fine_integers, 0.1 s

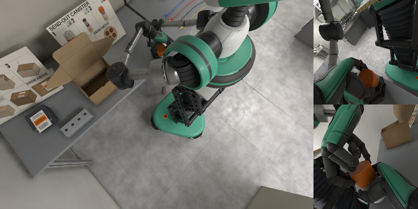R 293 6 928, -92 8 -38, 7 100 4, 38, tips 17 19 124, 21 72 125, 4 72 124, -13 76 122, -29 76 109. L 310 8 985, 0 -1 -100, 56 83 -1, 54, tips 19 -12 125, 24 -81 126, 4 -81 125, -10 -41 57, -21 -40 52. Base. Camera -124 526 1846, 21 -25 -94, -72 -69 2
29335,564,92767,-449,-19645,-826,3775,1714,1942,12372,2093,7208,12475,434,7226,12392,-1262,7579,12155,-2857,7627,10855,30998,818,98463,9219,29994,-135,5418,1889,-1206,12457,2372,-8102,12558,444,-8145,12475,-955,-4133,5738,-2143,-4003,5204,0,0,0

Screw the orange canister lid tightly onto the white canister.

29487,534,92900,-379,-19608,-750,3814,1714,1842,12372,2093,7308,12475,434,7326,12393,-1262,7679,12155,-2857,7727,10855,30815,748,98406,9379,29974,-118,3945,1311,-4804,11558,2206,-6445,12341,659,-6637,12162,-1057,-4220,5573,-2115,-4022,5175,0,-5,0
